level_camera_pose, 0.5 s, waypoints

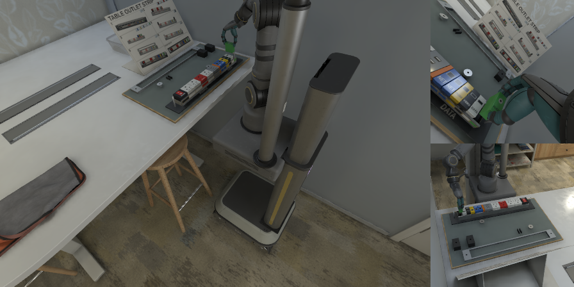R 41 489 1052, 0 100 0, -81 0 59, 40, tips 13 13 104, 18 65 105, 4 66 105. Base. Camera 1607, -5 77 64, 100 6 0
R510622513500600500419500559040t500500500i500500500m500500500 B500500500

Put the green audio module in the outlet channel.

R512624514500600500420500560025t501517497i500490499m500494499
